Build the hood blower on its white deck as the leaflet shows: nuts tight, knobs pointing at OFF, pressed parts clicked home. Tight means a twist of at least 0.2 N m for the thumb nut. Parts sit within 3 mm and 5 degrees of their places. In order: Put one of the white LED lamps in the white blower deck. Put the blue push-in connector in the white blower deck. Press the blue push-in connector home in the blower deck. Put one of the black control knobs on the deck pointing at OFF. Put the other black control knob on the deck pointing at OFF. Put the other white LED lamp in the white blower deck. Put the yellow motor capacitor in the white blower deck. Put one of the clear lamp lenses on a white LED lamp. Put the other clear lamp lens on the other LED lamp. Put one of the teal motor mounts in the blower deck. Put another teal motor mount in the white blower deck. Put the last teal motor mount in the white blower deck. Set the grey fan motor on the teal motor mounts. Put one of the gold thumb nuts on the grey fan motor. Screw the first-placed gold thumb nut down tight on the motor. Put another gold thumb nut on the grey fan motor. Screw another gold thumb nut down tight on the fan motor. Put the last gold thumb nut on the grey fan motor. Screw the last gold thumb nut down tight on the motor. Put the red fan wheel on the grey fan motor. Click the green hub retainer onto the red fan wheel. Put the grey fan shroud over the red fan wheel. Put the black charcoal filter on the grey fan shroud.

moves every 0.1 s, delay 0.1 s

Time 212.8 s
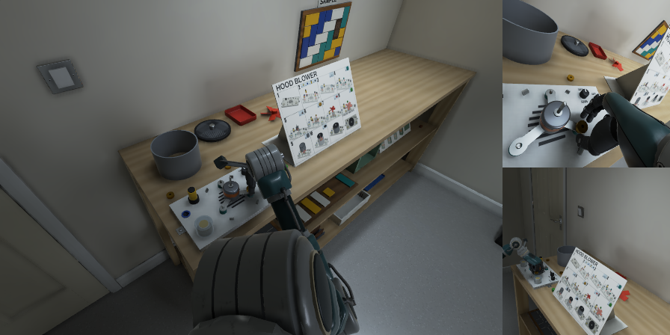C543 R500639378491600499501501600028t515525624i524569626m506569625r490541564l478539558e538631290 E417543

hold
Rr500499501
hold
R499500501r500499501
R498500504
R494500507
R490499508
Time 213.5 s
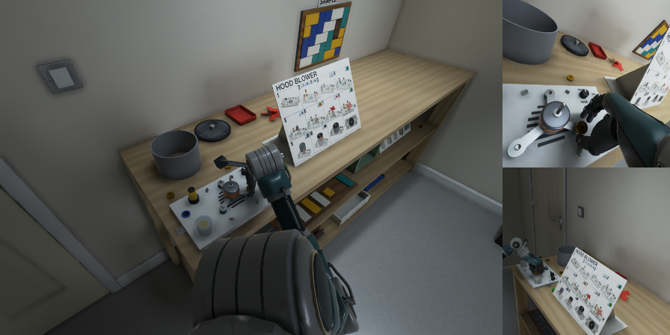C543 R500639378491600499501502600029t515525624i524569626m506569625r490540566l479539559e537631291 E417543

R488499510
R491499513t503508499
R497499515t503511499
R504500515t501513498
